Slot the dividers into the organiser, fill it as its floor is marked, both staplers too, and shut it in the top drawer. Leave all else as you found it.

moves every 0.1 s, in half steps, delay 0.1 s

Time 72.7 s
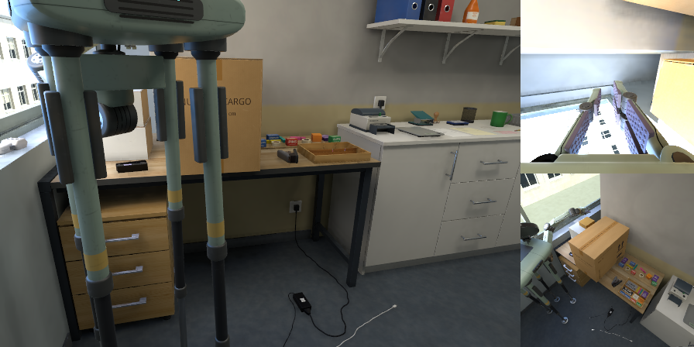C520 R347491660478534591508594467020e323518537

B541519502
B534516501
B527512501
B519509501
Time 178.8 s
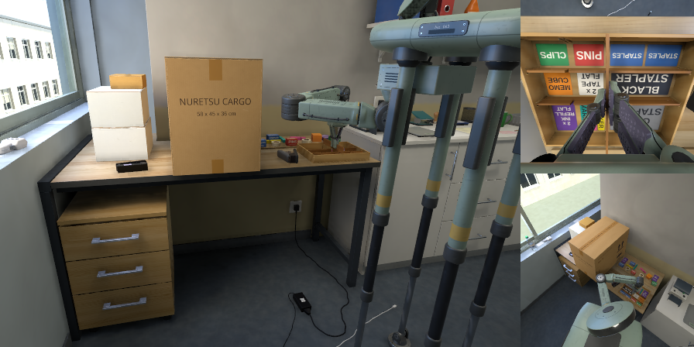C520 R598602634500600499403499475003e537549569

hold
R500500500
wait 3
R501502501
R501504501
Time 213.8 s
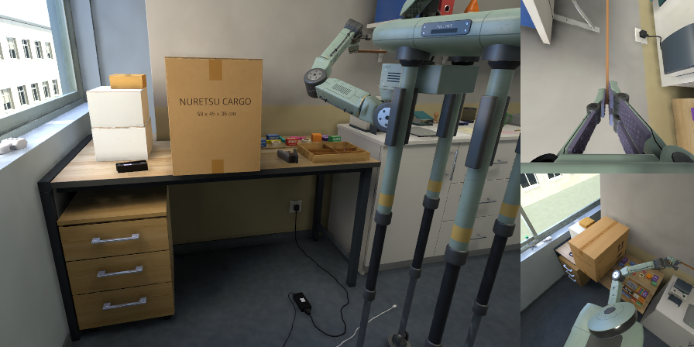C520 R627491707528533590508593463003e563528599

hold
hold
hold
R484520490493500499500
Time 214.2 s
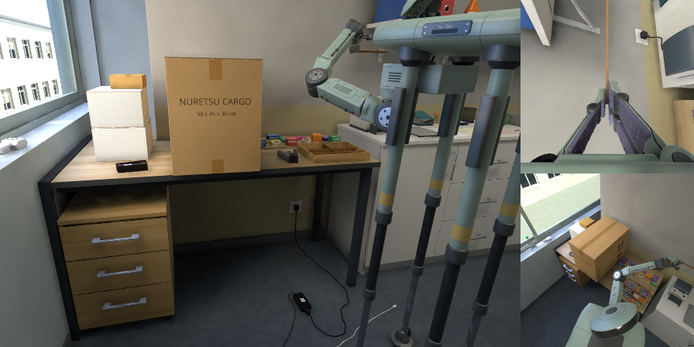C520 R628490708528533590508593463003e564528600

R466546480484500496500
R443568469477498494500
R432582460470498493500e456530462
R425592456466498491500
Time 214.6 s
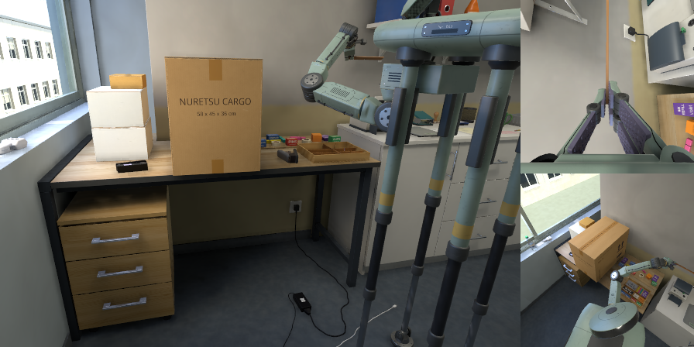C520 R619502703529543585511587452003e560532597

R424594455465498493500
R424594455465500493500
R422596453465500493500e468538462
R424592455467498493500e472536463
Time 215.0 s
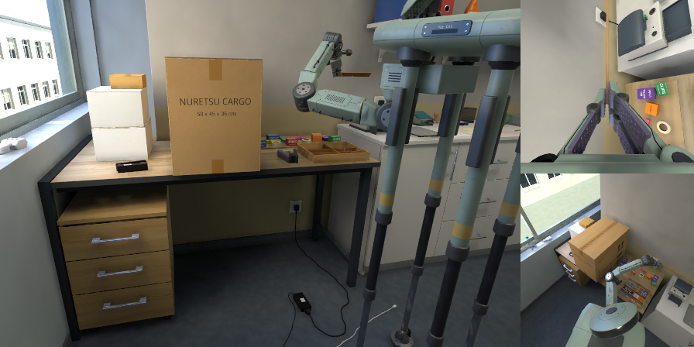C520 R600524692532563571517570430003e549543587

R422594453465498493500e475534463
R425594456465498493500e477534469
R428596456466498491500e482536467
R434598459467498493500e484532470
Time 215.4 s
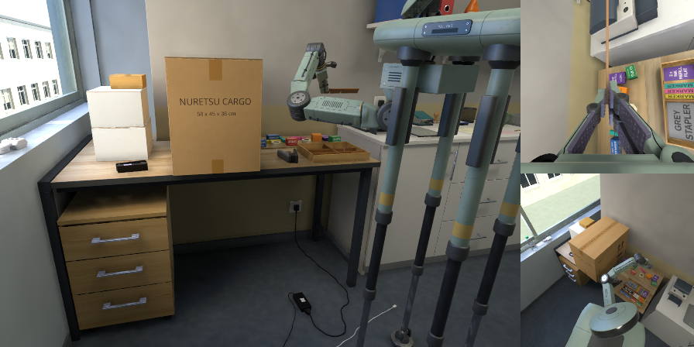C520 R586543683534576556521551417003e545550580

R441596463467498493500
R451594467469500494500
R458598472470500496500
R463596477472500494500
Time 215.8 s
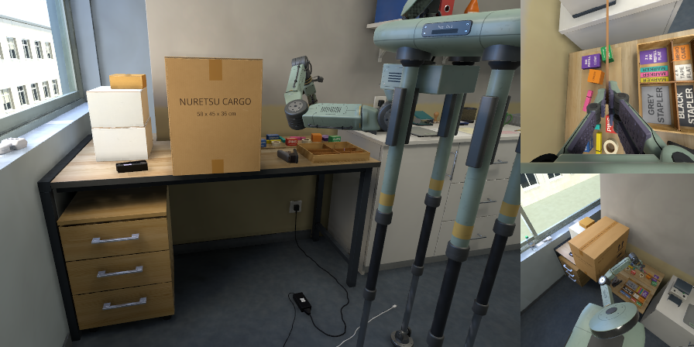C520 R573564675538585537524530407003e543558575

R467594479475500494500e503528500
R469598477473500496500e503526497
R470592479475500494500e504522501
R479572484479500496500
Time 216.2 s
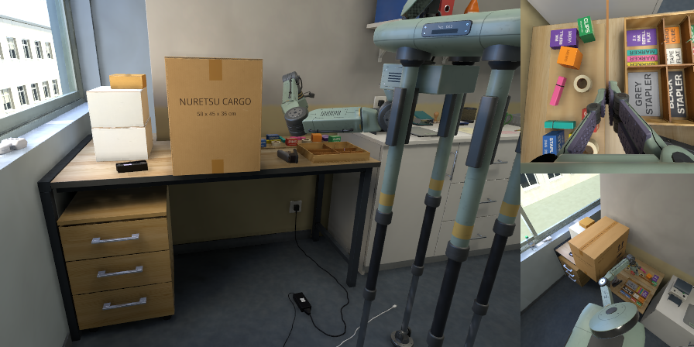C520 R566585670542589519525509404003e543564574

R486550489486500497500
R493526493
R496508499
R499500501499500501500
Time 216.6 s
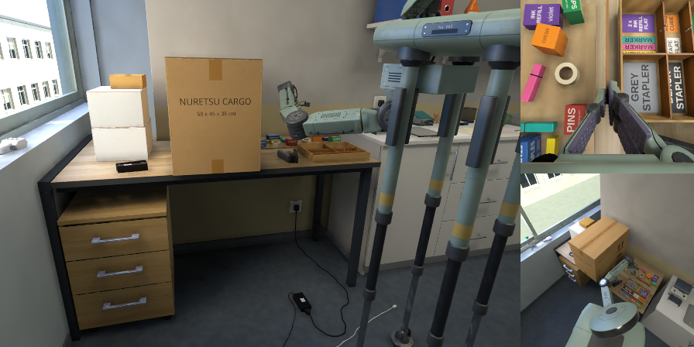C520 R563595668544589512525500403003e544568575

hold
hold
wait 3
R501498501
hold
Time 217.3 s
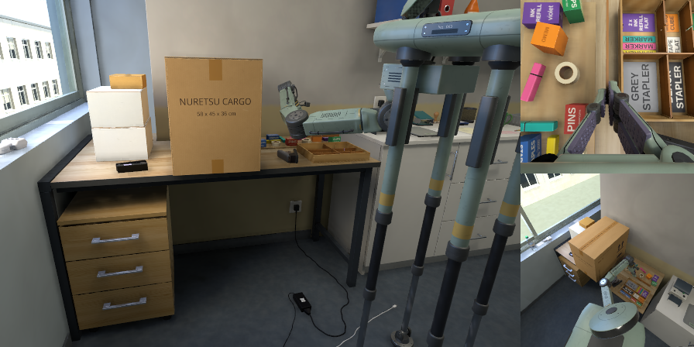C520 R563595668544589511525500403003e544567576

hold
hold
R500524500
R499546501
R500548503501498499500
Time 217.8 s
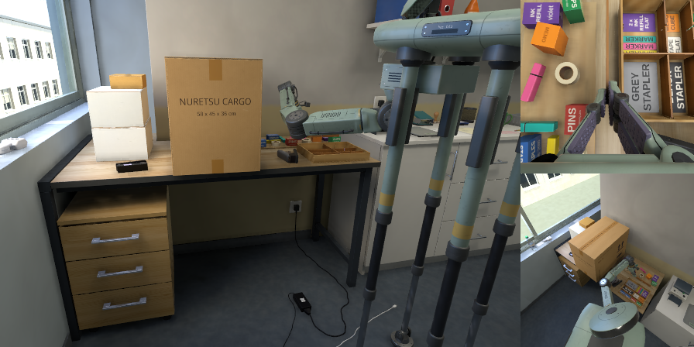C520 R563596668544589511525500403003e544568576

R500538500
R500530500
R500526500
R500524500
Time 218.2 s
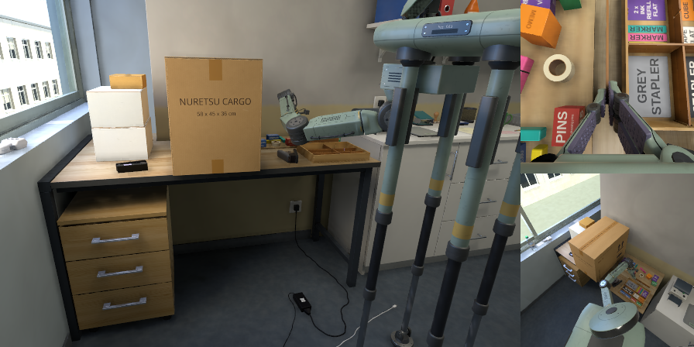C520 R563605669544589512526500403003e545574574

R500522500
R500518500e500504497
R500512500500500500514e497496497
Re499498499
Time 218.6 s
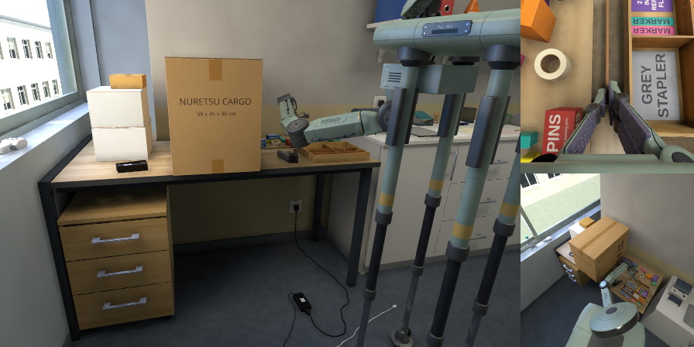C520 R563610669544589512526500403003e545576574

R500502500
R500502500
hold
hold
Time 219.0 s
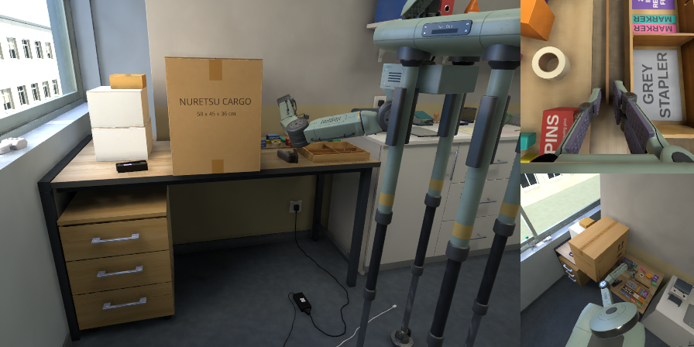C520 R563611669544589512526500403020e546576574

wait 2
R501472501
R504448501500504503500
R510448501503520511500
R514464503507540521500
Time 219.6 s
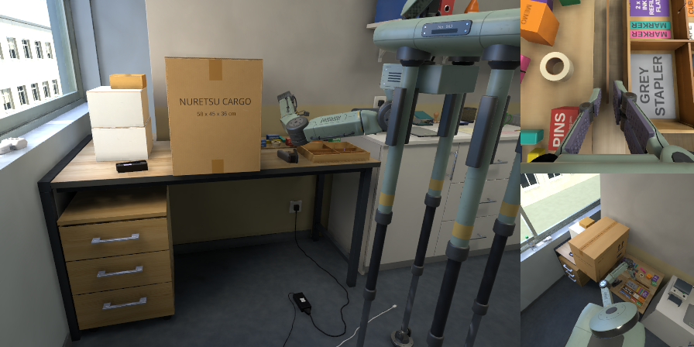C520 R564605669544589512525501403020e545573575

R520476506510554527500
R523480506513558530500e504462524
R523482506514560531500e503462520
R523486506513560530500e504466518
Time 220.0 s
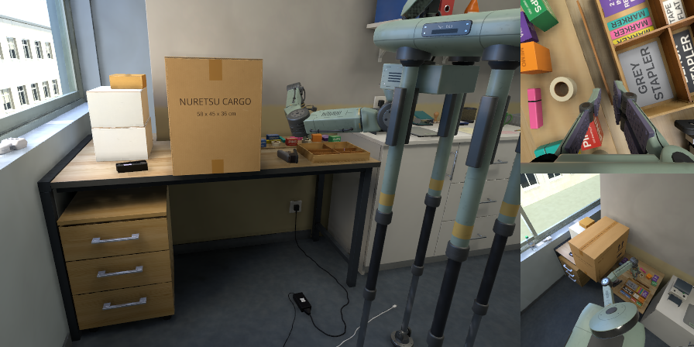C520 R568599670529596505487509401020e546565580

R518490504508562523500
R516494504506566514500e506466517
R513496504503568508500e504460513
R511496503503570508500e506470511
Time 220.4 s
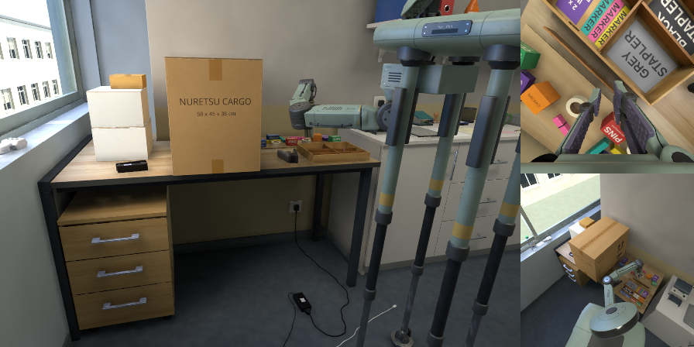C520 R572596671514599502441510420020e547558583

R511498503504570507500e507484513
R511500503504570507500e507490513
R511502503503568508500e507496510
R511500503503568508500e506490508
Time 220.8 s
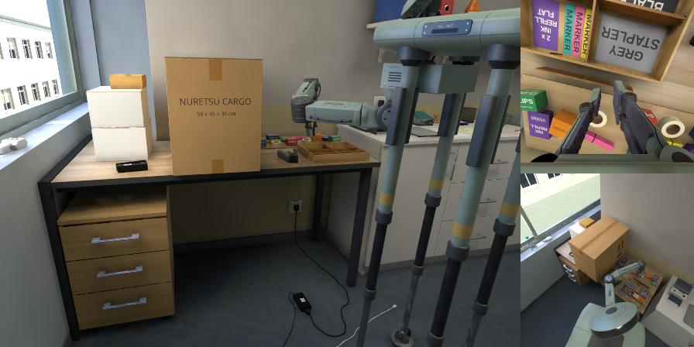C520 R574596672508600499408507461020e548554586

R513498504504568507500
R511500503504570507500
R511500503503572506500
R510500501500570503500e503496503
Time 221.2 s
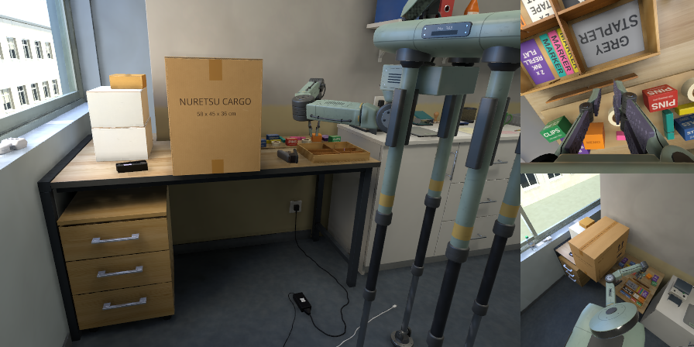C520 R577596672502600500401502512020e550552588

R507500501500568500500e501494501
R507500501500570500500
R508502503500572500500
R508500503500568500500e503496506
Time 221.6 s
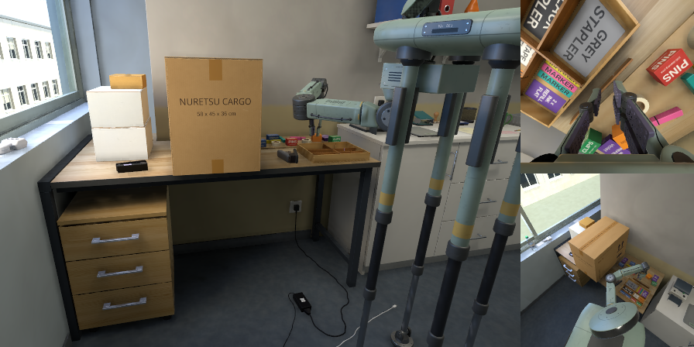C520 R579596673500600500420500561020e550551589

R507500501500566500500e501490504
R507498501500564500500
R506498503500550500500
R504500501500534500500
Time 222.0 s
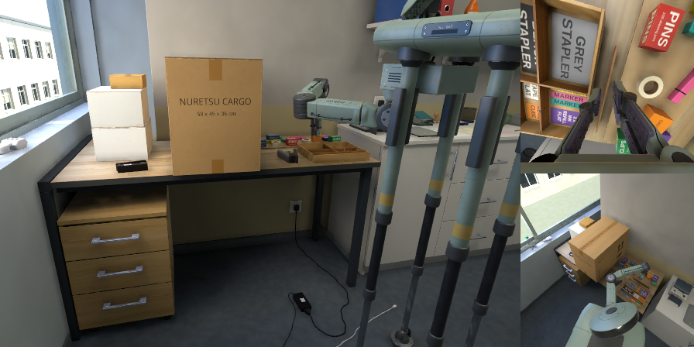C520 R580596673500600499459500591020e551551589

R503500500500518500500
hold
R500500500
hold
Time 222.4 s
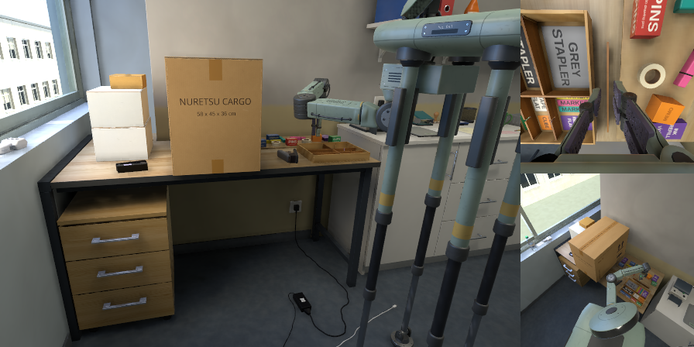C520 R581596673500600499475500597020e551551590

R500504500
R500524500501500499500
R499544501
R499550501
R499548501e499520496
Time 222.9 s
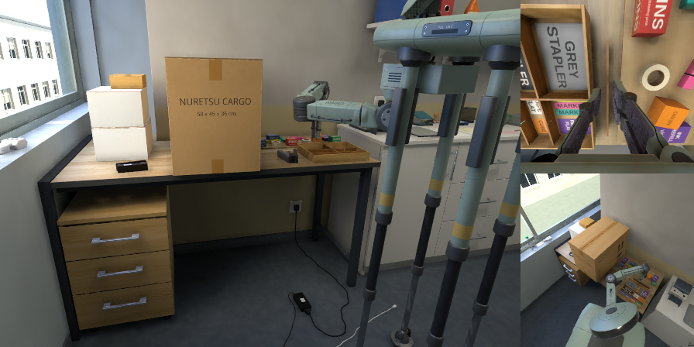C520 R581601673500600500475500597020e551554589

R500544500e499518496
R499538499500500500480e499516496
R500522500
hold
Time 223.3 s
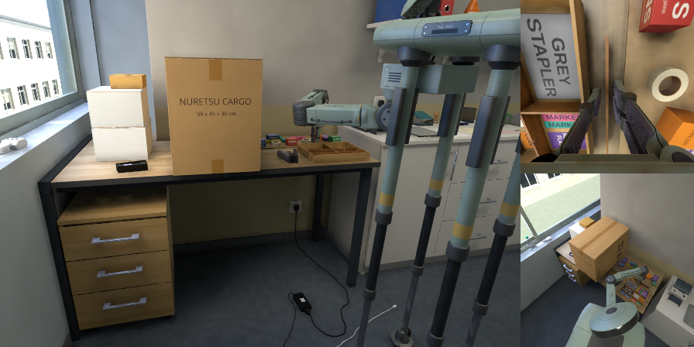C520 R581611673500600500475500597019e551558589

hold
R500500500
hold
hold
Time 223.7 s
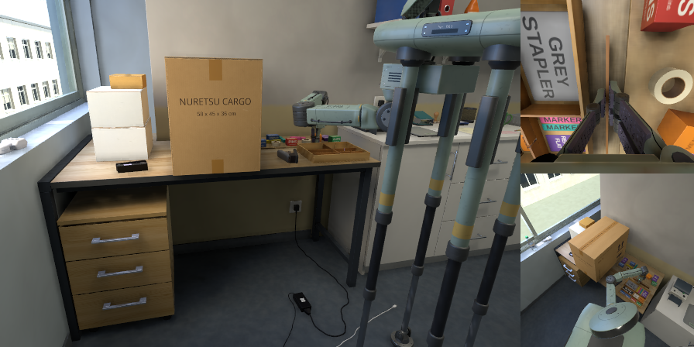C520 R581611673500600500475500597003e551559589

hold
R500496500
R500472500
R501446499500498500500
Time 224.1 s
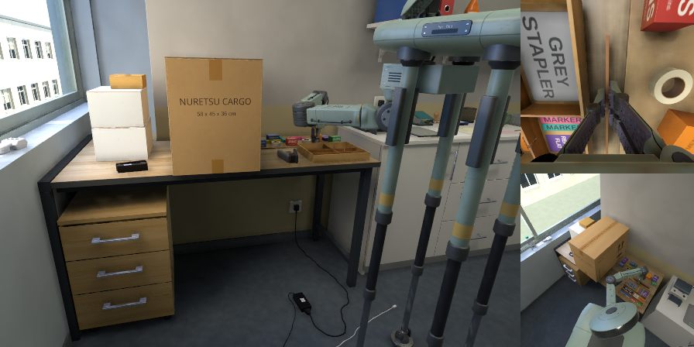C520 R581611673500600500475500597003e551559589

R507436493500494500500
R514440486500486500500
R524458473500464500500e492480489
R535478462499442501500e489472486
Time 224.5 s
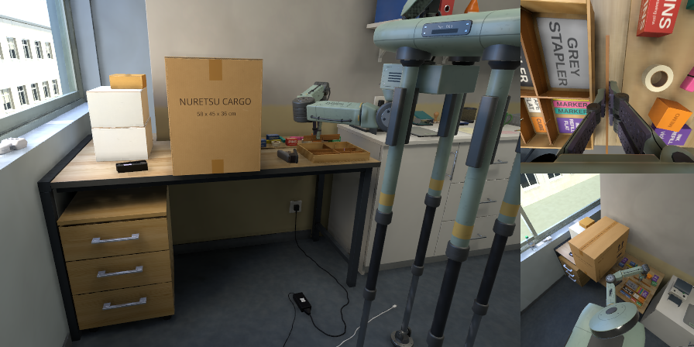C520 R583599672500600500469500595003e550553589

R542488455497430500500
R547494451497426500500
R545496449499426499500
R547496451499428499500
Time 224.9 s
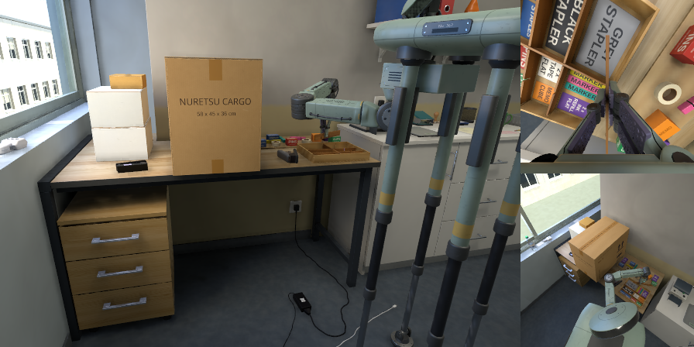C520 R591595662499600500428500570003e548551585

R547494451497428500500
R547494451497428500500
R547498451497428500500
R544500453497432500500
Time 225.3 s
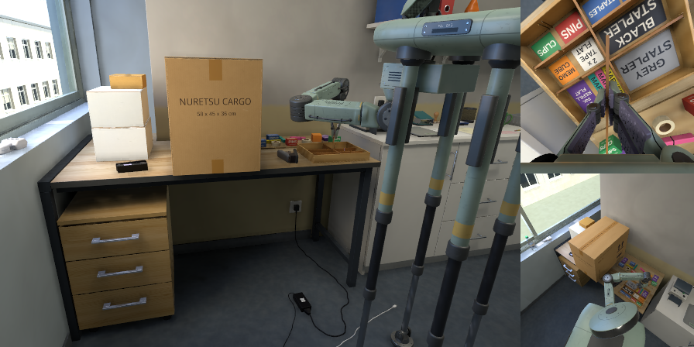C520 R602594651499600499402500522003e547552583

R542506458499440499500
R538514462499456499500
R533524465499476499500
R525528472499492499500
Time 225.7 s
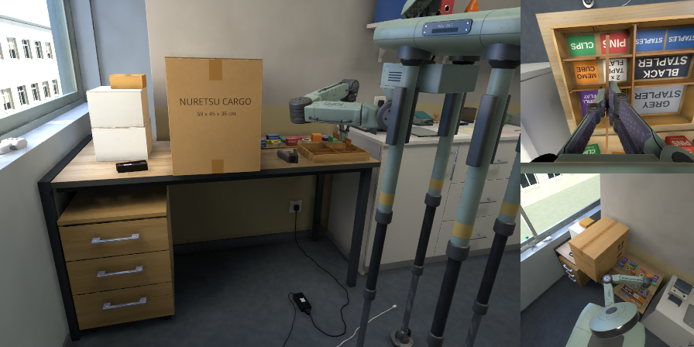C520 R611595642500600498402500479003e546554583

R516520484
hold
R500500500500500500500
hold
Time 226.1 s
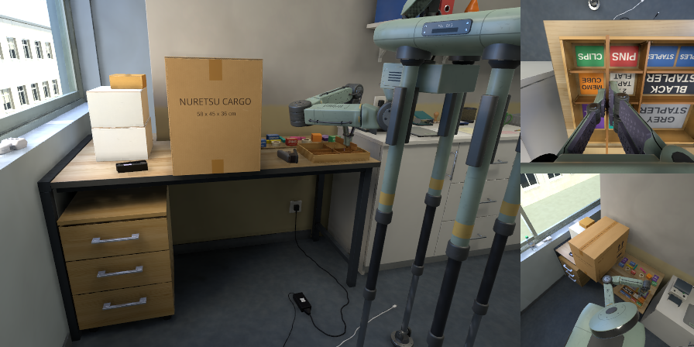C520 R614599638501600498403500475003e546557582

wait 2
R503502500
R504504499
R503506497
R501506499
R500506500
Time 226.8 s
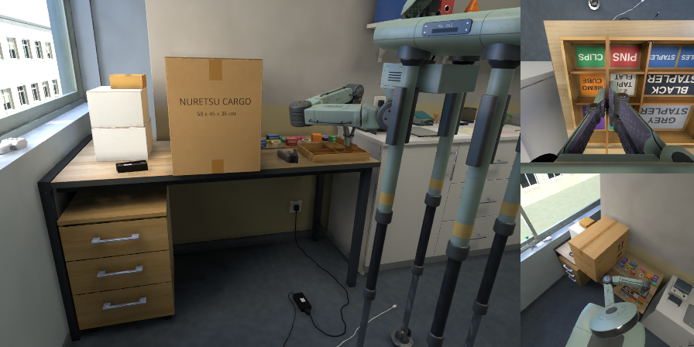C520 R615600638501600498403500475003e546558582

R499504501
R499502504
R499502504
R500502503
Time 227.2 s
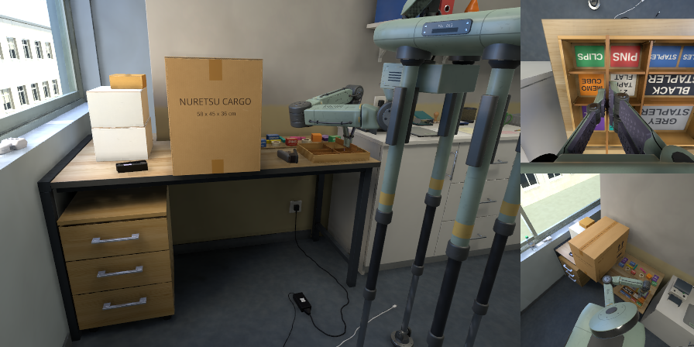C520 R615601638501600498403500475003e546558582

hold
R499504501501500501500
R499506501504500501500
R500506500
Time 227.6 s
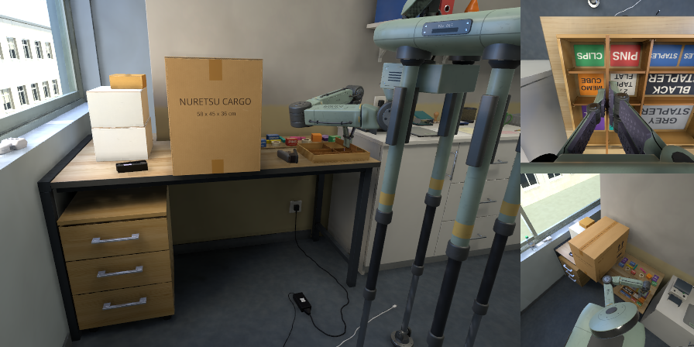C520 R614602638500600499403500475003e546558582

hold
hold
hold
Re500492500
R500502500499498499500e499484499
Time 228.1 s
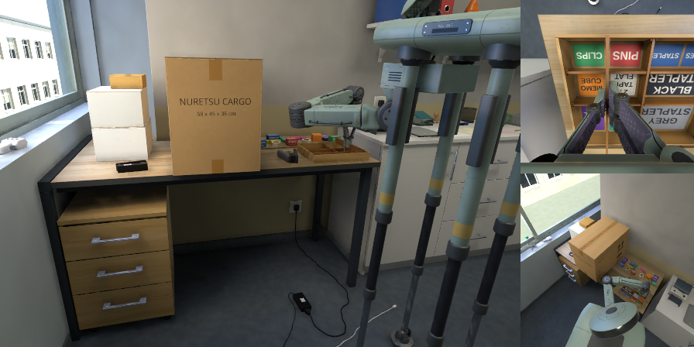C520 R615602638500600500403500475003e546559582

R501506501e497480497
R499510501e497480500
R499508501
R500506500
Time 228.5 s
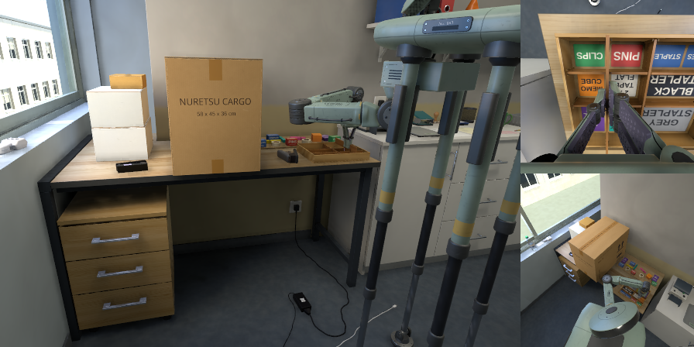C520 R615603638500600500403500474003e546555581

R500504500
R500508500
hold
hold
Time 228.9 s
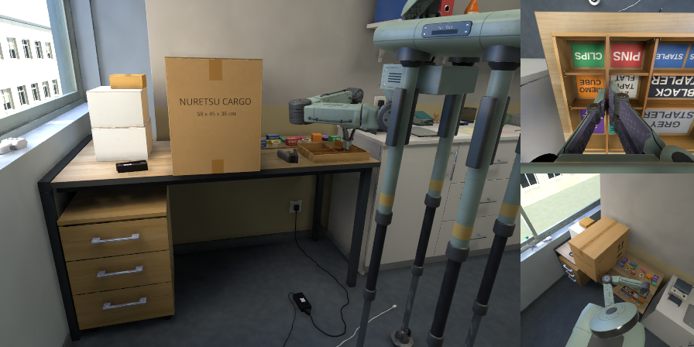C520 R614605638500600500403500474003e545555581

hold
R500510500
R500520500
R500522500
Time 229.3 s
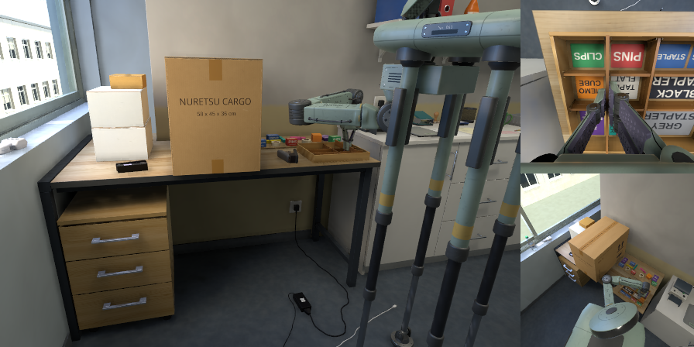C520 R615606638500600500403500474003e545556581

R500518500
R500516500
R500514500500500500510
hold
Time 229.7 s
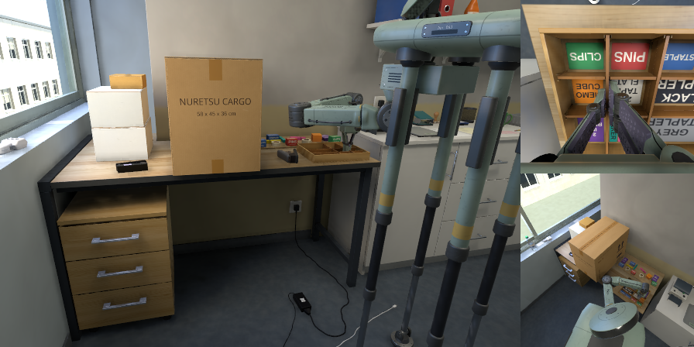C520 R615610638500600500403500474003e545558581

hold
hold
hold
hold
R500474500
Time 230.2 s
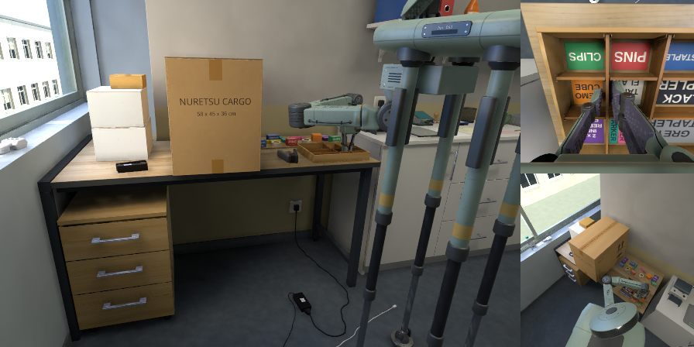C520 R615611638500600500403500474016e545559581

R500448500e501470504
R497436497e499458501
R489436492500500500510e494448494
R466454475
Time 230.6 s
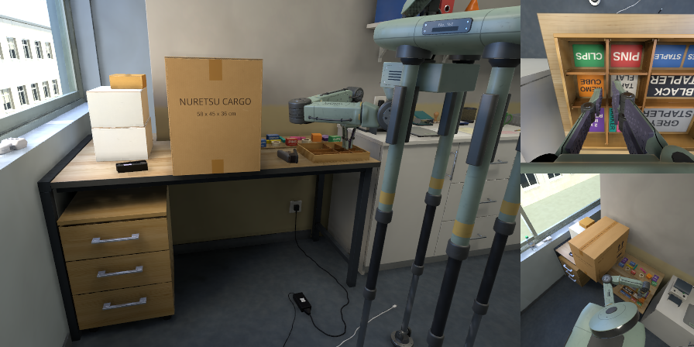C520 R614601638500600500403500474016e545553581

R443472458500498500500e469482435
R429488446e463476412
R424500443499498501500e463466398
R421504441499498501500e469480392
